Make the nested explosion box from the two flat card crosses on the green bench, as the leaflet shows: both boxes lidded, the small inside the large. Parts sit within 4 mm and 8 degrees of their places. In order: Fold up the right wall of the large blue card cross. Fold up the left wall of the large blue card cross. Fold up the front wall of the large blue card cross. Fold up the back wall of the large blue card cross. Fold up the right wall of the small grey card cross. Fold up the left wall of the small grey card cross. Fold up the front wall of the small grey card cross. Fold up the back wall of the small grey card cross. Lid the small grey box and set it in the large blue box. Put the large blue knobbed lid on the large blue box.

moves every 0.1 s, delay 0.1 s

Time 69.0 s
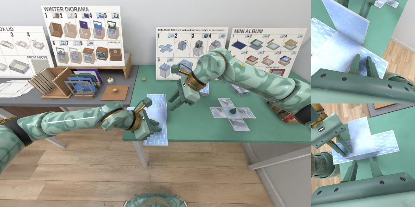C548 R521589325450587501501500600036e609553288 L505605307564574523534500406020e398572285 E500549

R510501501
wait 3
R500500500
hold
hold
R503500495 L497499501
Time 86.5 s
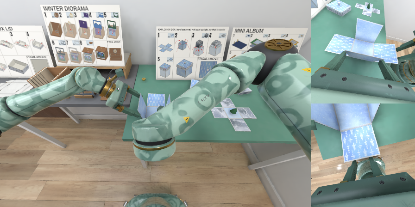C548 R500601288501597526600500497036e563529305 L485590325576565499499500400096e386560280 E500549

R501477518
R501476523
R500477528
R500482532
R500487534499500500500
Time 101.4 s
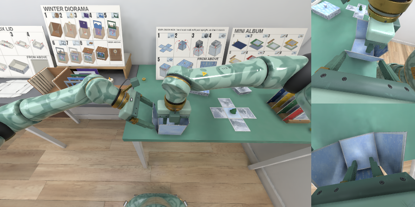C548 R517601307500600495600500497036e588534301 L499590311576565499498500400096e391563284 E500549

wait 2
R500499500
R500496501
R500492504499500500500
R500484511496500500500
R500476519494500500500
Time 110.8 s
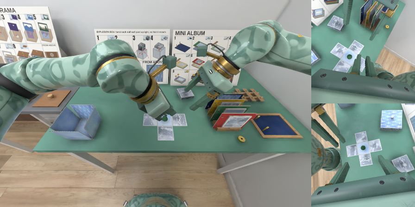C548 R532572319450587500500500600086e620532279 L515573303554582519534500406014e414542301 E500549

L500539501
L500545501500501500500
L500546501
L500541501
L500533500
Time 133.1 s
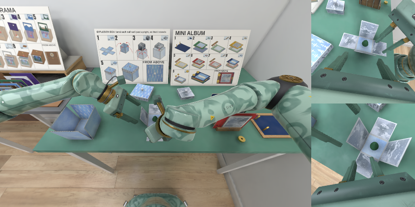C548 R499601303473589537583502556040e582547303 L483594318570572499498500400086e384554280 E500549

R502498496495517498500e483488505 L511511499
R502498496494517497512e484490504 L507507499500500500497
R501498495494517497500e484493503 L503503500
R501498495495517498512e486496503 L501501500500500500472
R501499495495517498500 L500500499
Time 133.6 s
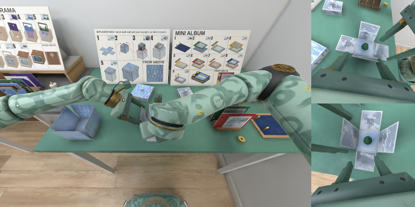C548 R499600300489594533596502526076e573543305 L487599318571571498498500400069e386557282 E500549

R502499495495516498510 L500499499500500499500
R501499495495514498500 L499499500501500497500
R501501496496512498500 L498500500501500496500
R501507497497508499500 L498501500500500495500
R500511498499504500500e497503500 L499500500499500495500
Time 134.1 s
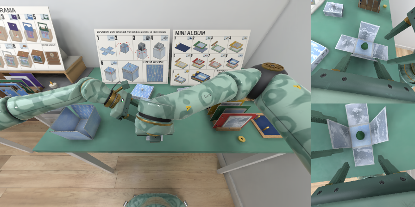C548 R500600298500596527600500499086e569544305 L487599318574567499498500400066e385558279 E500549

R500514499500501500500e498500500 L499499499500500497500
R500514500e499503500
R500511500e500505500
R500508500 L501500500
hold
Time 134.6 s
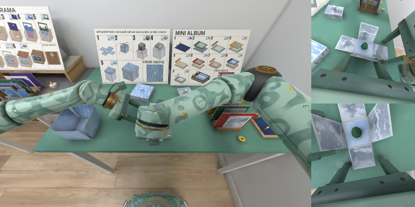C548 R500606298501596526600500497086e568544305 L487598318576565499498501400066e384559279 E500549

hold
hold
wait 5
L500499499
hold
hold
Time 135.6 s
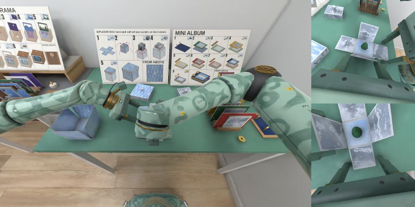C548 R500606298501596526600500497086e568544306 L487598317576565499498501400066e384559279 E500549

hold
R500504500500501500494
R500503500500501500489
R500503501499502500500
R501502501499502500481 L500500500
R501502501500502500500
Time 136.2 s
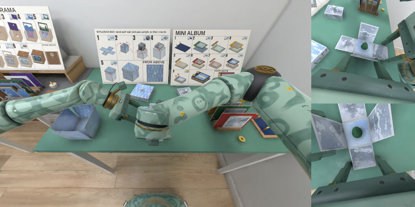C548 R500606298501597526600500496067e568545306 L487598317576565499498501400066e384559279 E500549

hold
hold
hold
R501500501
R501497501
R501491502
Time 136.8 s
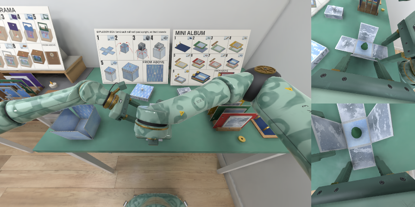C548 R500606298501597526600500496066e568544305 L487598317577564498497501400066e384559278 E500549

R500486503
R500484504
R500484506 L500500499499500500500
R501485508
R501486509
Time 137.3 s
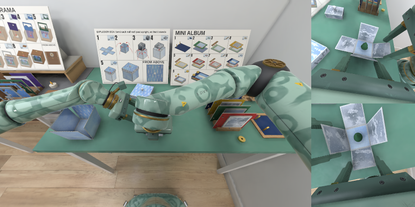C548 R500599301502597525600500495066e569539305 L487598318577564498498500400066e384559278 E500549

R500489508
R500493505501501500512
hold
hold
hold
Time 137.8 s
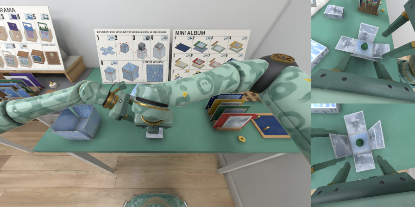C548 R500595303502597526600500495078e570537305 L487598317577564498498500400066e384559278 E500549

R500500499500500500495
R500501493
R499503486500500500479
R499507477
R499512471500500500474
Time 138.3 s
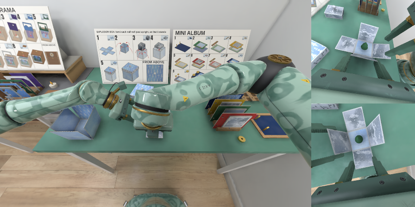C548 R500597297502597526600500495053e567538306 L487598317577564498498500400066e384559278 E500549

R499516476
R500517485
R500513497
R500506506
R501496511
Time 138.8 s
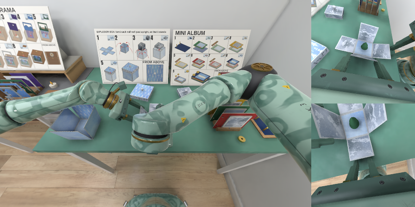C548 R499604292502597526600499494027e565543306 L487598317577564498498500400066e384559278 E500549

R501488512500500501497
R501484515
R501483519
R501485522
R501488524
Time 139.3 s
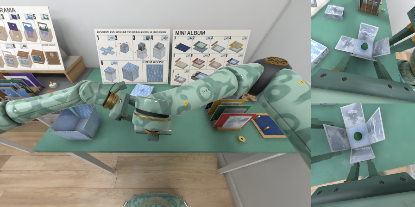C548 R500597301501597526600500494024e569538305 L487598317577564498498500400066e384559278 E500549

R501493525
R501498526499500500500
R501502523498500500500
R500504518498500500500
R500504511
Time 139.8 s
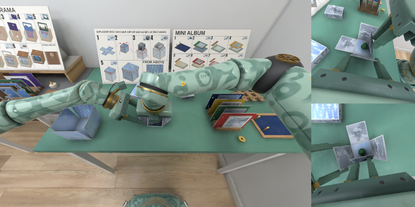C548 R501596314501597523600500494024e572538305 L487598317577564498498500400066e384559278 E500549

R500502506
hold
R501500500
hold
R500500499
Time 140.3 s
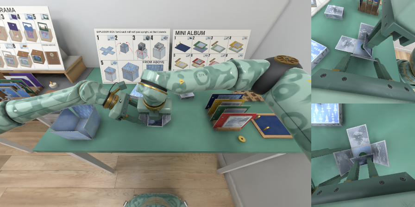C548 R501597315501597523600500494024e572538305 L487598317577564498498500400066e384559278 E500549

hold
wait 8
R500499499
R500498496
R500496492
R500495483502500500500
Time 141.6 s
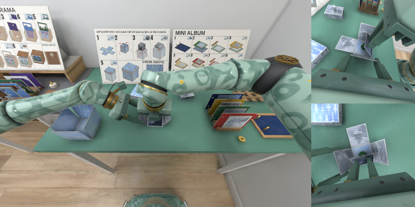C548 R501596314501597523600500494024e572538305 L487598317577564498498500400066e384559278 E500549

R499496475
R499500472502500500500
R499503472
R500505478
R500505486
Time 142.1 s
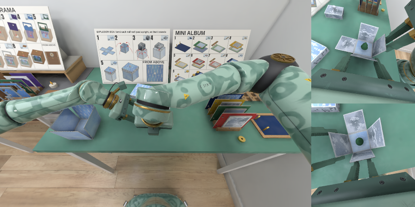C548 R500597300501596526600500495024e569537305 L487598317577564498498500400066e384559278 E500549

R500503493
R500501497
hold
hold
hold
R500492502499500500500
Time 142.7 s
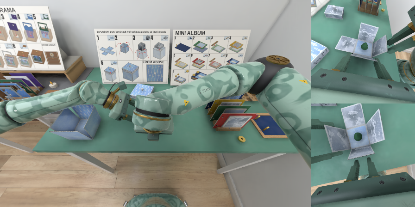C548 R500598298501597526600500495024e568538305 L487598317577564498498500400066e384559278 E500549

R500484506498499500506
R500479515495499500500
R500477525492500500521
R501483536490500500500
R501491543489500500520
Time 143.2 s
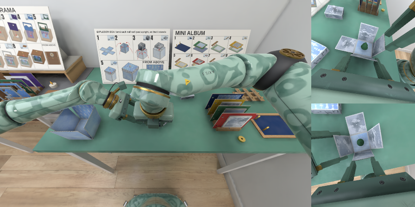C548 R500588307501599516600500495049e572533305 L487598317577564498498500400066e384559278 E500549

R501495547488500501500
R502498547487500501517
R502503544487500501500
R501508538487500501500
R500519528487500501500
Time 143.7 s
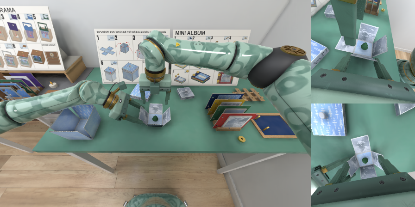C548 R501588332500600491600500495086e566534305 L487598317576564498498500400066e384559278 E500549

R500528516488500501500
R500531507492500500500
R500529503495500500500
R500524501
R500519500
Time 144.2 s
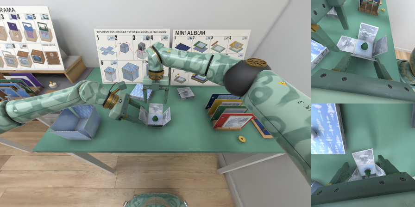C548 R502602339498596474600500495086e557542306 L487598317577564498498500400066e384559278 E500549

R500512499
R500507499
R500503499
hold
hold
